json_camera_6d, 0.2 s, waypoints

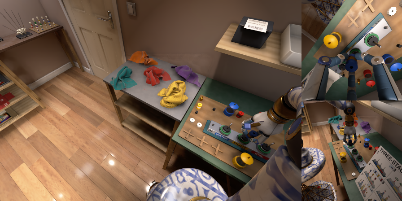R 433 151 559, 1 63 77, 32 -74 60, 20, tips 0 -18 146, 16 9 146, -16 9 146. Base. Camera 682, 0 -63 -78
{"arm": {"position": [0.433, 0.151, 0.559], "rotation": [-0.949, -0.238, 0.209, 0.316, -0.737, 0.597], "gripper": 0.020, "thumb": [0.000, -0.018, 0.146], "index": [0.016, 0.009, 0.146], "middle": [-0.016, 0.009, 0.146]}, "base": [0.000, 0.000, 0.000]}

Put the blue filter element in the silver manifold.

{"arm": {"position": [0.404, 0.113, 0.585], "rotation": [-0.946, -0.251, 0.205, 0.324, -0.739, 0.591], "gripper": 0.005, "thumb": [0.000, -0.009, 0.142], "index": [0.003, 0.002, 0.140], "middle": [-0.003, 0.002, 0.140]}, "base": [0.000, 0.000, 0.000]}
